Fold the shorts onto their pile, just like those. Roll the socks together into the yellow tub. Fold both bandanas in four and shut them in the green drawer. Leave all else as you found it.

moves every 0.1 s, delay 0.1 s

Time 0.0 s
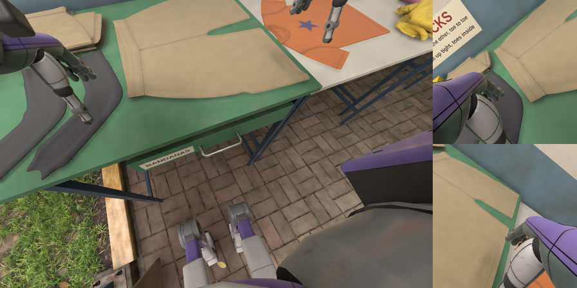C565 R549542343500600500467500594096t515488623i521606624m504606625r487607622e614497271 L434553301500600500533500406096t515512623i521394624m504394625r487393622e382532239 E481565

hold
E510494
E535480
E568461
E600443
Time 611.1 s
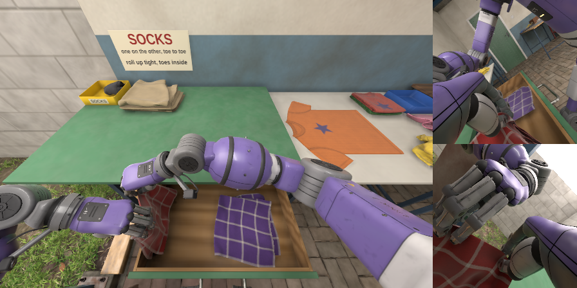C548 R443600294463592511409467473000t516546622i521559626m504556624r487553622e554573287 L453600268534594500406534499000t510451620i522447625m505439626r487447622e389574204 E500548

R509507500500504501500 L509506499500500502500
R513506500499505501500 L511505499500500502500
R518505500499504501500 L514505499500500502500
R521505501500504501500 L515505499501500503500
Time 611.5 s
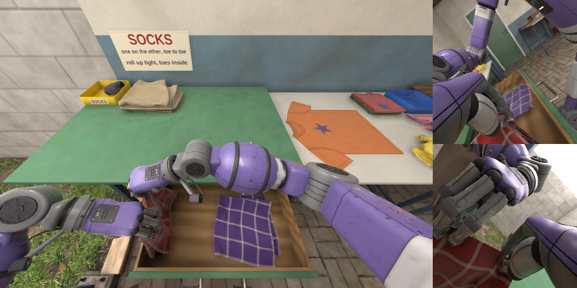C548 R446603294462592512409465478000t516546622i521559626m504556624r487553622e559575284 L456603268532595500405532499000t510451620i522447625m505439626r487447622e389575205 E500548

R525505502500504501500t500507497 L517504500501500503500
R528505502500504501500t500505498 L518504500500500502500
R532504501500504501500 L519503499500500502500
R532503501500504500500 L519502499500500502500
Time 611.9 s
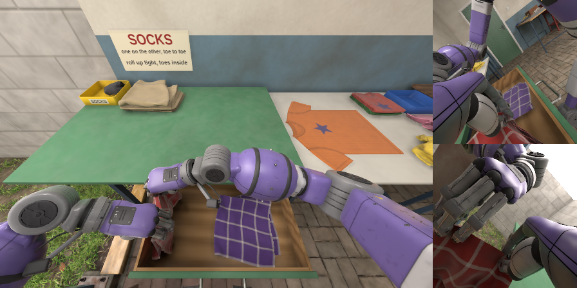C548 R457605295461591514408464484000t516546622i521559626m504556624r487553622e570577279 L463605268528596500404528500000t510451620i522447625m505439626r487447622e390577209 E500548

R520502501 L512501500
R507501501500501500500 L504500500
hold
hold
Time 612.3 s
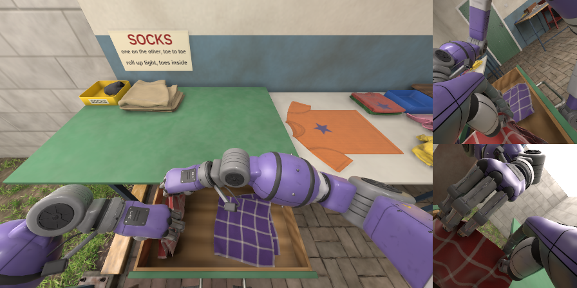C548 R466606295462591516408463487000t516546622i521559626m504556624r487553622e578576276 L469606267526597500403526500000t510451620i522447625m505439626r487447622e391579212 E500548

hold
R509503500500501501500 L508503500500500501500
R519506499 L516506500500500503500
R522508499499501502500 L519507499500500504500
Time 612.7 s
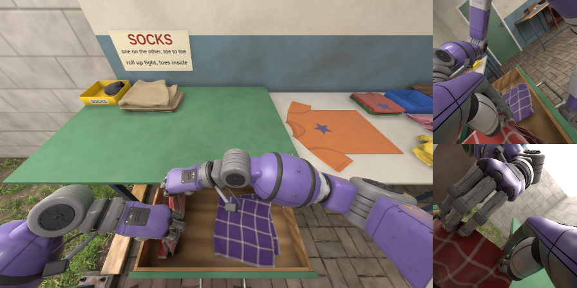C548 R468606295461591516408463488000t516546622i521559626m504556624r487553622e580576275 L470606267526597500403526499000t510451620i522447625m505439626r487447622e392580213 E500548

R521509500499501502500 L518508499500500503500
R520509499500501502500 L517509499500500503500
R519510499500501502500 L517509499500500503500
R518511499500502501500 L516509500500500503500
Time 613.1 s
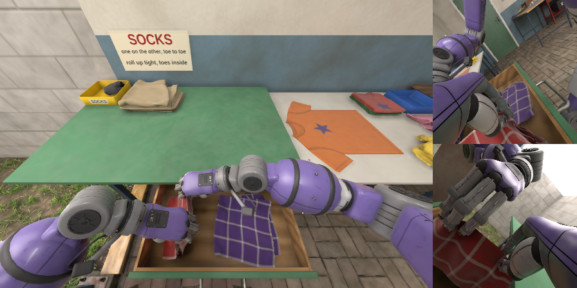C548 R477610295459590517409460490000t516546622i521559626m504556624r487553622e589575269 L478610267520598500402520499000t510451620i522447625m505439627r487447622e397586218 E500548

R517511500500502501500 L516510500500500503500
R516512499500500502500 L516512499500500504500
R516514499 L515513499501500504500
R515515500500500502500 L515514499500500504500
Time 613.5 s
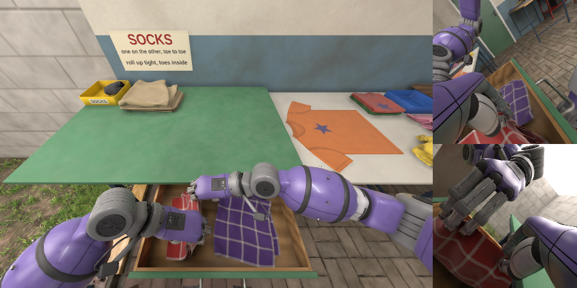C548 R484615295457589517410458491000t516546622i521559626m504556624r487553622e595573264 L485615267515599500401515500000t510451620i522447625m505439627r487447622e403592221 E500548

R514516500 L514515499500500504500
R514517499500500501500 L514516500500500504500
R512516499500500502500 L513516499500500504500
R511516499500499502500 L512515499500500504500
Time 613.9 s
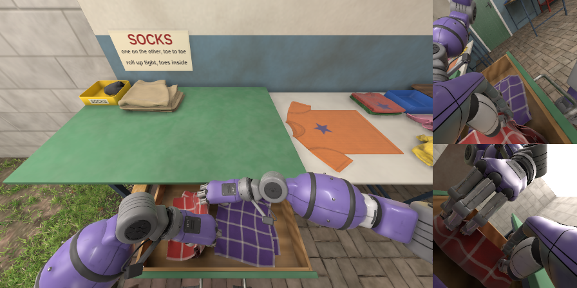C548 R491621294455588517411456491000t516546622i521559626m504556624r487553622e598573260 L491622266509600500400509500000t510451620i522447625m505439627r487447622e410596223 E500548

R511515499500499501500 L512514499501500503500
R510514499500500501500 L511514499501499503500
R509513499500500502500 L510513499500500504500
R509513499e501505491 L509512499500500504500
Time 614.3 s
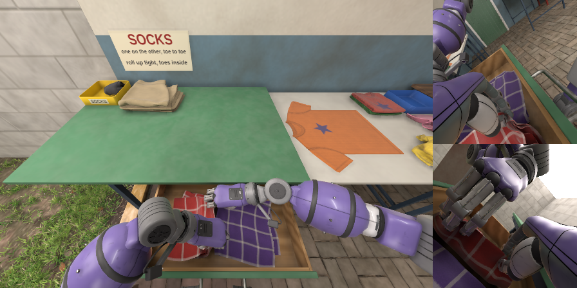C548 R495628294453587517412454490000t516546622i521559626m504556624r487553622e599576254 L496628266503600501400503499000t510451620i522447625m505439627r487447622e415599223 E500548

R508512499500500501500e500504493 L508510499500500504500
R507511499500500502500e499505492 L507510499500500504500
R506510499e499506492 L507509499500500503500
L504506499500500502500
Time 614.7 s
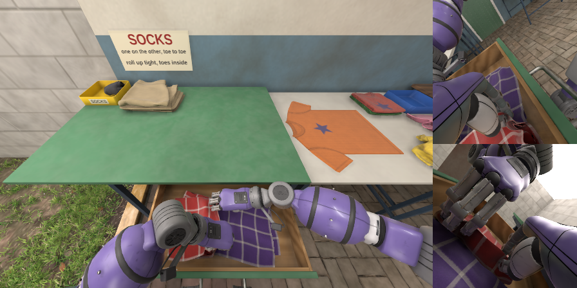C548 R499633293450585517413451490000t516546622i521559626m504556624r487553622e599578250 L499633265497600500400497499000t510451620i522447625m505439627r487447622e420601224 E500548

R501502500 L501502500
hold
hold
R500499500500500498500
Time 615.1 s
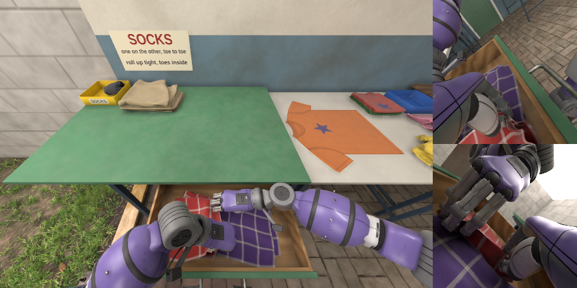C548 R500635293450585517413451490000t516546622i521559626m504556624r487553622e599579249 L500635265495600500400495499000t510451620i522447625m505439627r487447622e422602225 E500548

R500498500500500497500t500502500i499493498m500499500r500501500 Lt508483492i498514494m500512495r501500500
R500498500500501496500t499491502i500500499m500505501r500508500 L500500500500500499500t506503501i498500499m500503498r500493500
R500498500500501496500t499490502m500503501r500507500 L501499500t505512504i498496500r500495500
R500498500500500496500t499484502i500507500m500508501r500509500 Lt506520504i498489500m500496498r500491499
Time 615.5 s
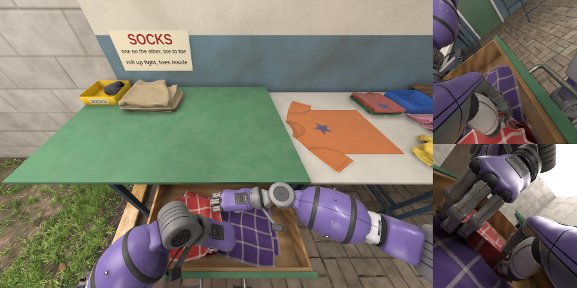C548 R500634293454587517411455491002t516541623i521558625m504558625r487557621e600577251 L500634265496600500400496499000t510453620i522445625m504440626r487443622e422602224 E500548

R501498500500501496500t500494501i500502501m500502500r500502500 L501500500500500499500t506515504i499494501m500499500r500498500
R501498500500501496500t500493500i500506500m500506500r500506500 L501500500t501511501i500493501m500494501r500494500
R501499500500501497500t500491500i500509500m500509500r500510500 L502500499t500509500i500491500m500491500r500490500
R502499500500500498500t500489500i500511500m500511500r500511500 L505500500t499510500i500489500m500488500r500490500
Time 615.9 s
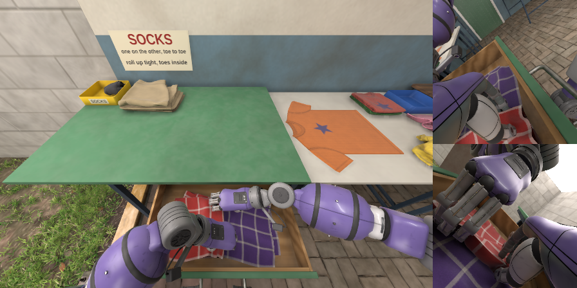C548 R500633293460590518408461492020t515530625i521564625m504565625r487565622e601574254 L501634265497600500400497499021t516472625i521436626m504436626r487436622e422602224 E500548

R505500499t500492500i500508500r500508500 L507500500r500491500
R509500499500500499500 L512500500
R512500500 L516500500
R514500501 L518499499
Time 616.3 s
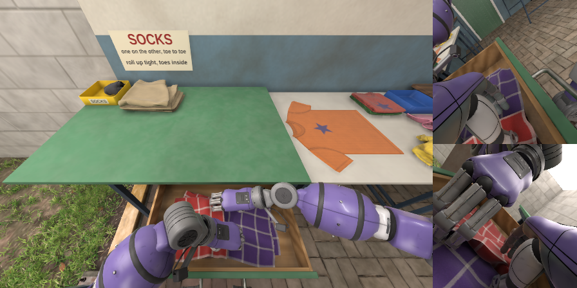C548 R503633293461591518408462492039t515520625i521574625m504574625r487575622e602572254 L505634265496600500400496499039t515480625i521426625m504426626r487426622e425603225 E500548

R516501500 L519499499
R517501499500500499500 L518500500e518504501
R517500500 L516500500
R517500500 L513500500
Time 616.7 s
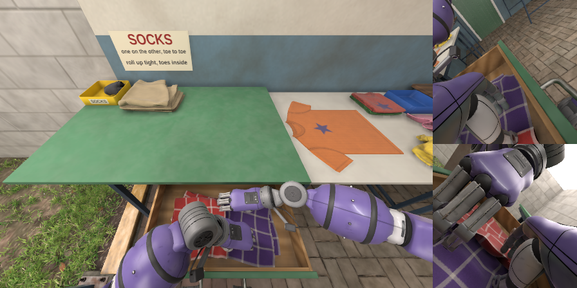C548 R510633293462591518407463492039t515520625i521574625m504574625r487575622e606570250 L513634265496600500400496499040t515480625i521426625m504426626r487425622e432605226 E500548

R517499500 L508499501t500501500i500499500m500499500r500499500
R517497499499502500500 L504496501500500499500
R517493499498504501500e511487492 L501492501500500498500i500499500
R518487498498504501500 L499486503500500498500t500501500i500499500m500499500r500499500
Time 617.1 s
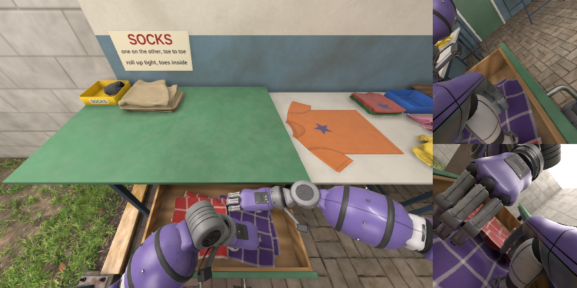C548 R518632293462591518407463494039t515520625i521574625m504574625r487575622e609568246 L516633265497600500400497499041t515481625i521425625m504425626r487424622e436605227 E500548

R518482498498504501500 L499481504500500498500t500502500i500498500
R518481497498504501500 L499477505m500499500r500498500
R518481497498505501500 L499474506500500499500m500499500
R517484497499505501500 L499475506500500498500t500502500i500499500m500498500
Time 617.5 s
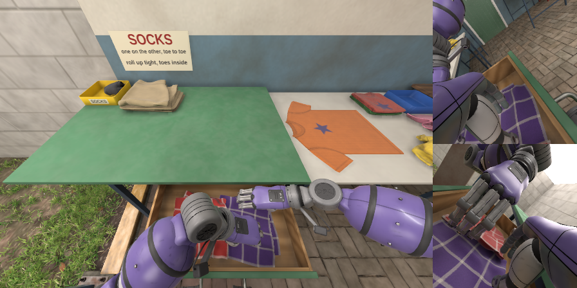C548 R526625292462591518408461501039t515520625i521574625m504574625r487575622e615560242 L515624267500600500400500499044t515483625i521424625m504424626r487423622e437605230 E500548

R516488497499504502500 L498476508500500498500i500499500r500499500e501498516
R515493497498503502500 L495478512500498497500i500498500r500499500e498497516
R514495497498504502500 L492479517500497496500t500502500m500499500r500498500
R514497496499504502500 L487480523500496495500
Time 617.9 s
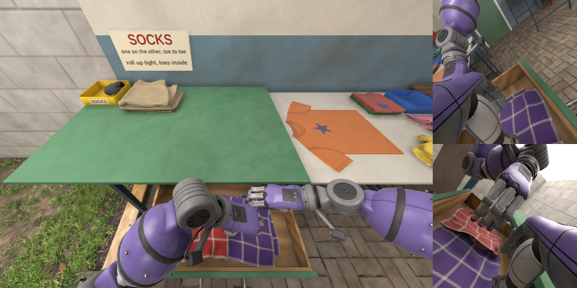C548 R533620290461590518409459508039t515520625i521574625m504574625r487575622e619553236 L514614272504600501400504498047t515484625i521422625m504422626r487422622e437605237 E500548

R514497496499503502500 L483480529500496495500i500499500m500498500r500498500
R513498496499503502500 L479480533500496495500i500499500
R513498496499504502500 L476482535500496495500t500501500i500498500
R513498495499504502500 L475484533501496495500
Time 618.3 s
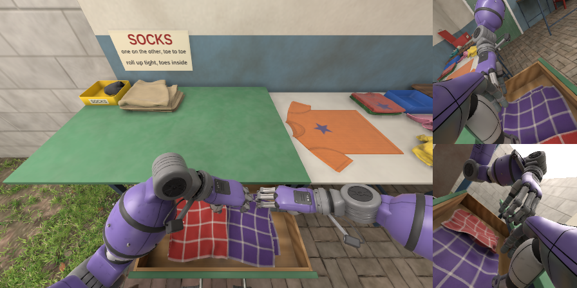C548 R539619289459589519411456514039t515520625i521574625m504574625r487575622e621548232 L506605285512599501401512492050t515486625i521421625m504420626r487420622e434602243 E500548

R512498494499504502500 L474485533501495495500e489494510
R512498494499503502500 L473488530501494495500e489496505
R511498495499503501500 L473490527502492494500
R510499495499504501500e502492493 L473490525502492494500
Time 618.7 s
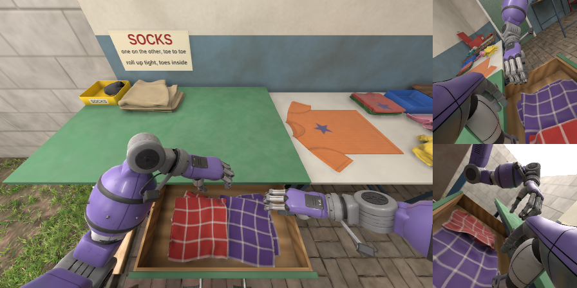C548 R544617286458588520413454519039t515520625i521574625m504574625r487575622e622543229 L495599299520598504403520484052t515486625i521420625m504420626r487420622e428600248 E500548

R508499495499503502500e501497491 L475492521501493495500
R508499494499503502500e500500489 L473493521502492496500
R508499495499503502500e500501487 L471493521502492496500
R508500493499503502500e500501486 L468494522502492495500
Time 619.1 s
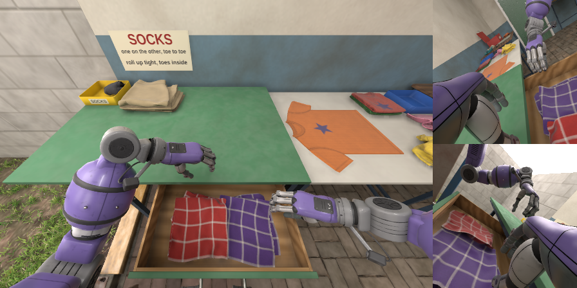C548 R548617284457588521415452524039t515520625i521574625m504574625r487575622e623540225 L484595308527596509408529473052t515486625i521420625m504420626r487420622e423598247 E500548

R509500494499503501500e500500485 L465494524502492494500
R509500493499504501500e500499484 L461494525502491494500
R508500493499504502500e499502483 L459496524502491495500
R508500493499503502500e498504483 L461497522502491495500
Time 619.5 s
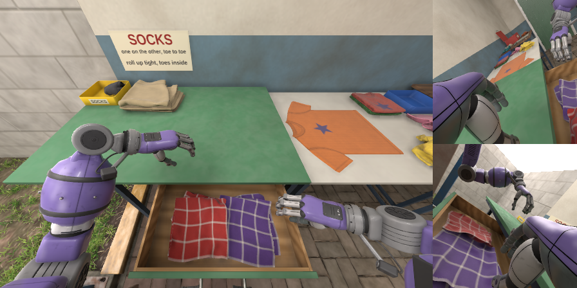C548 R552617281456587522418451529039t515520625i521574625m504574625r487575622e623541219 L468592319534593515415537463052t515486625i521420625m504420626r487420622e418596246 E500548

R505500496499502501500 L476498513
hold
L500500501500500500500
hold
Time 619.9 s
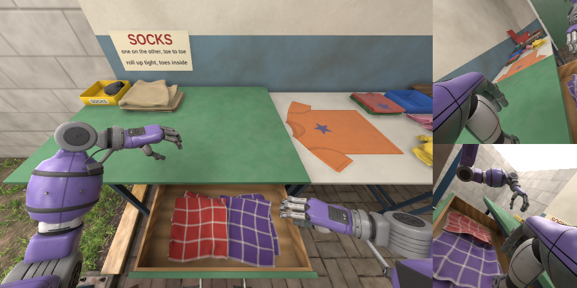C548 R553617280455586522420450532039t515520625i521574625m504574625r487575622e622542214 L459592324536591519419541458052t515486625i521420625m504420626r487420622e415595246 E500548

hold
R486500501500498499500t500502500i500497500m500497500r500497500e500503508
R473500501499496498500t500506499i500498500m500498500r500494500e500506516
R470500502499495497500t500503500m500498500r500498500e499511515
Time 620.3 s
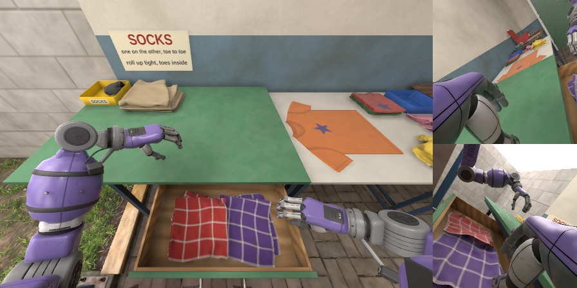C548 R549617280455587521418451530037t515521625i521573625m504572625r487573622e622542215 L460592324536591519419541458052t515486625i521420625m504420626r487420622e415595246 E500548

R471501502500495497500t500505500i500495500m500495500r500495500e497516512
R471502502500494497500m500495500r500496500
R471502501499495498500t500504500i500495500m500495500r500495500
R472503501499495498500t500504500i500495500m500495500r500495500
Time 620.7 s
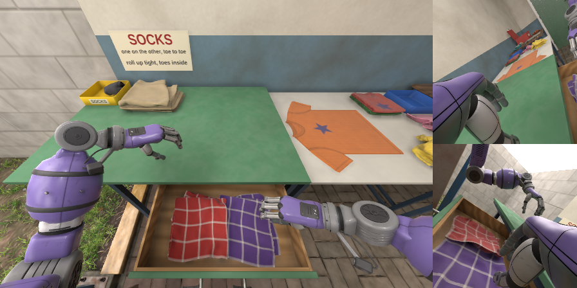C548 R536618281458589516414455524026t515527624i521568625m504567625r487567622e621548222 L460592324536591519419541458052t515486625i521420625m504420626r487420622e415595246 E500548

R473503502500495498500t500504500i500495500m500495500r500495500
R473503502500495497500t500504500i500495500m500495500r500495500
R475504501499495497500t500504500i500495500m500495500r500495500
R475504501499495498500t500504500i500495500m500495500r500496500
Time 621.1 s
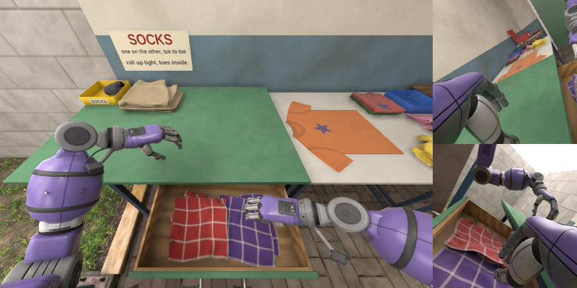C548 R525619281460591513411458518015t515531624i521562625m504561626r487561622e618557228 L460592324536591519419541458052t515486625i521420625m504420626r487420622e415595246 E500548

R476505501499495498500t500504500i500495500m500494500r500495500
R476505501500495497500t500504500i500495500m500494500r500495500
R476505501500495497500t500505500i500495500m500494500r500495500e486519517
R475507501499495498500t500505500i500494500r500495500
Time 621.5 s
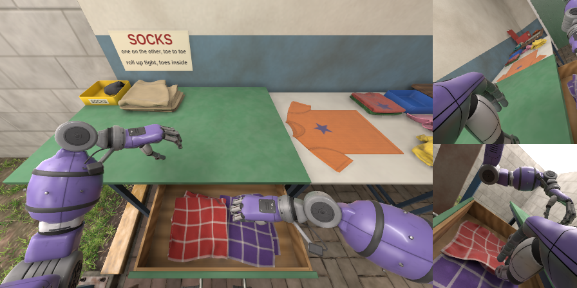C548 R514622281463592509408462511004t515536624i521556626m504554626r487555622e613567234 L460592324536591519419541458052t515486625i521420625m504420626r487420622e415595246 E500548

R475509500499496498500t500505500
R479510500500497498500m500498499
R484512499500497498500t501510496i499493497m500497498
R492514500500498498500t502517493i499489495m500495497
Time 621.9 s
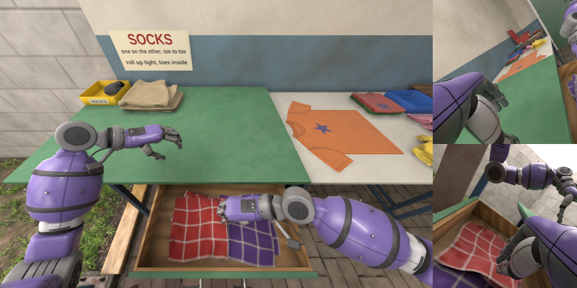C548 R504626281465594506407465506000t515541625i521552626m504550625r487551622e605576240 L460591324536591519419541458052t515486625i521420625m504420626r487420622e415595246 E500548

R498516500500499498500t502520491i499487494m501495497
R500516500500499498500t501510496i499492497m501498499
R501516500t501501500i498497499m500500501
R502513500500500499500t501505498i498494498m500497500r500496500
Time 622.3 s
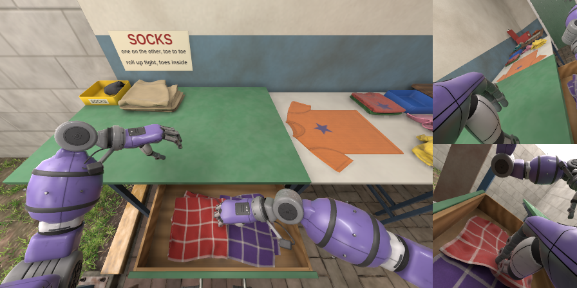C548 R503633281468595505405468504000t515544623i522551626m504549624r487551622e602579241 L460591324536591519419541458052t515486625i521420625m504420626r487420622e415595246 E500548

R502510500500499499500t502516493i498488495m500494498
R503505500t504526487i498482492m501492496
R504501500500500499500
R506500500t504524488
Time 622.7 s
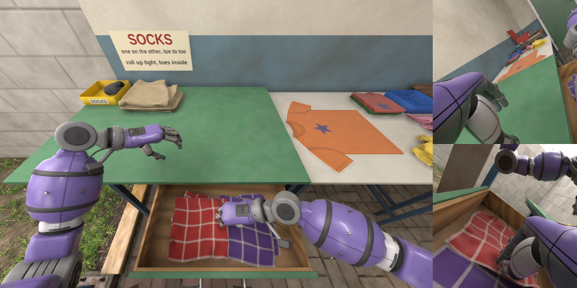C548 R504636281469595505405469503000t515545623i521551626m505548625r487547622e601580241 L460592324536591519419541458052t515486625i521420625m504420626r487420622e415595246 E500548

R506500499
hold
R501500500
hold
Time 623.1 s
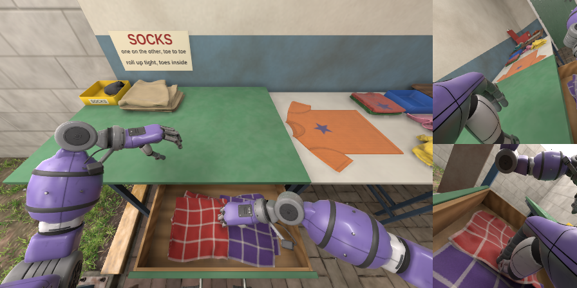C548 R506636281469595505405469503000t515545623i521551626m505548625r487547622e602579241 L460592324536591519419541458052t515486625i521420625m504420626r487420622e415595246 E500548

hold
R501492500500501501500
R502484500501502503500
R504481499501503503500
R505483499500503503500
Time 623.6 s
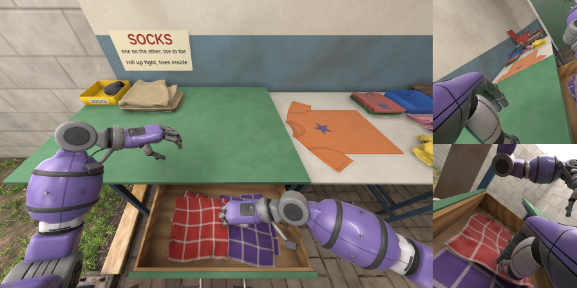C548 R507632281467594506406467505000t515545623i521551626m505548625r487547622e604578240 L460592324537591519419541458052t515486625i521420625m504420626r487420622e415595246 E500548

R505485499500503503500
R506486499500504504500
R509488497500505504500i499483492m499495496r500504500
R513489496500506504500
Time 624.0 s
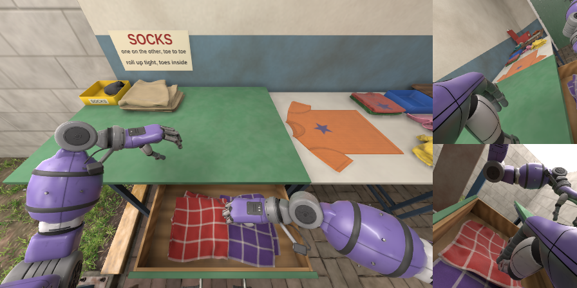C548 R509625280463593508408462510000t515545623i521551626m505548625r487547622e608573237 L460592324537591519419541458052t515486625i521420625m504420626r487420622e415595246 E500548

R518491494500507504500
R522491491500508505500t503515493i502487495m501497499
R527492489500508505500t502506497i503493497m501500500
R530493489500507504500t501498500i502498499m500502501
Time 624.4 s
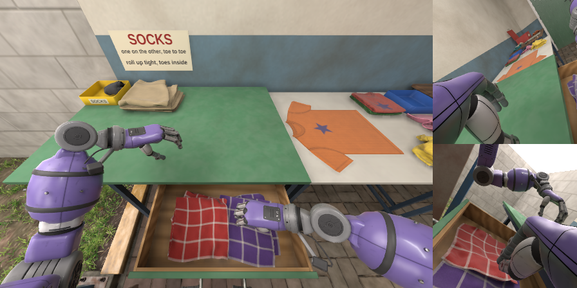C548 R517621277458590513412456520000t514545622i522551626m504548624r487551622e615564231 L460592324537591519419541458052t515486625i521420625m504420626r487420622e415595246 E500548

R529495489500506503500t500498500i499499500
R524497490501505503500
R522497491501504502500e505482481
R522498491500504502500e504482482
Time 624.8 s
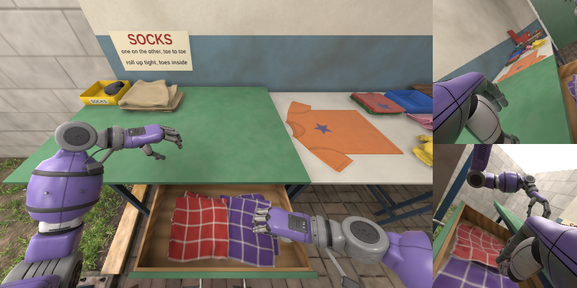C548 R529618273455588517417452528000t514542623i522552626m503550625r487551622e620552220 L460592324537591519419541458052t515486625i521420625m504420626r487420622e415595246 E500548

R523498491500504503500e501487477
R524499490500504503500e498493469
R523499490500504502500e495497465
R518499493500503501500m500499500
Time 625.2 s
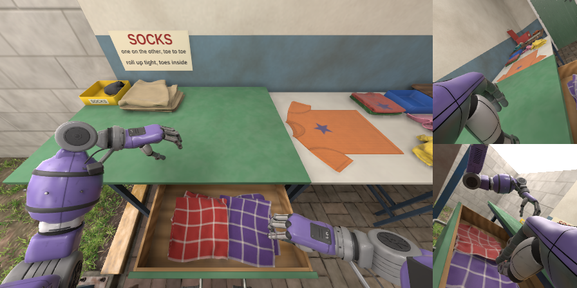C548 R539617269453586520420449533000t514542623i522551626m503550625r487551622e621546210 L460592324537591519419541458052t515486625i521420625m504420626r487420622e415595246 E500548

R508500497
Rt501502500i499498499m501499500
R500501500
hold
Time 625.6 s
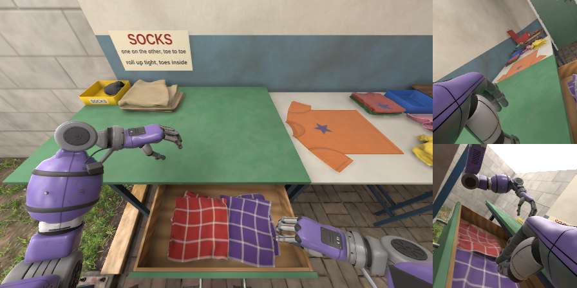C548 R543617268453586521421448534000t514542623i521551626m504549625r487551622e619546203 L460592324537591519419541458052t515486625i521420625m504420626r487420622e415595246 E500548

R502499491500502501500e493504482
R505499478501505502500e482507456
R506499469502506503500e474505442
R506499468502506503500e466506441
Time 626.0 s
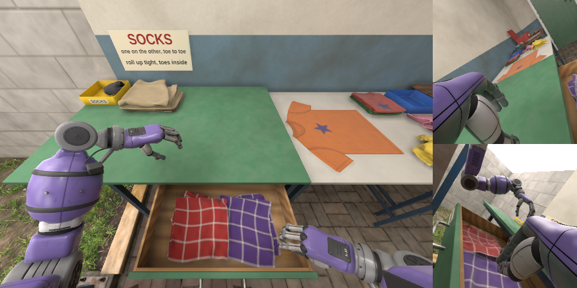C548 R544617261452584524424446537000t514542623i521552626m504550625r487551622e616547194 L460592324537591519419541458052t515486625i521420625m504420626r487420622e415595246 E500548

R504500471501506503500e466503450
R502501473501506504500e469499460
R500502473502505503500e469498466
R499503471501505503500e464498465
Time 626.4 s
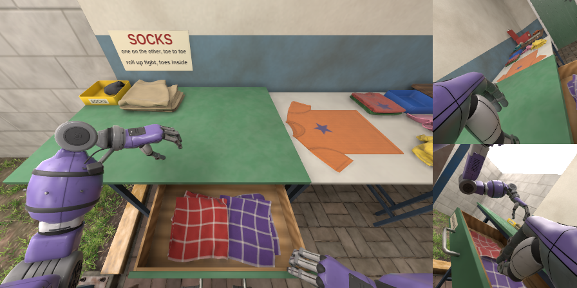C548 R545616249450581531431442542000t514542623i521552626m504550625r487551622e601548172 L460592324537591519419541458052t515486625i521420625m504420626r487420622e415595246 E500548

R498504472501504502500e468496472
R497505474501504502500e473495479
R496507477501504502500e477495483
R497508483501504502500
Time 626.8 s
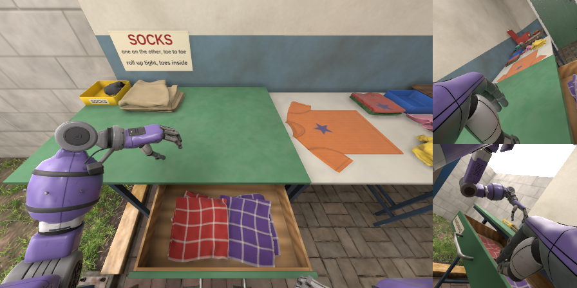C548 R544619237450579536436439546000t514542623i521552626m504550625r487551622e587547159 L460592324536591519419541458052t515486625i521420625m504420626r487420622e415595246 E500548

R496510491501504502500
R496514497501504502500
R496518500501504501500
R495522501500504501500
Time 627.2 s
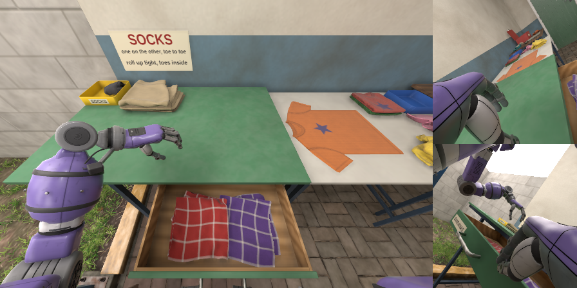C548 R543624234450577541441436548000t514542623i521552626m504550625r487551622e579549155 L460592324536591519419541458052t515486625i521420625m504420626r487420622e415595246 E500548

R494525501500504501500e491521504
R494528502501503501500e490523505
R495522502501502500500e491518504
R497510501500501500500e497507502
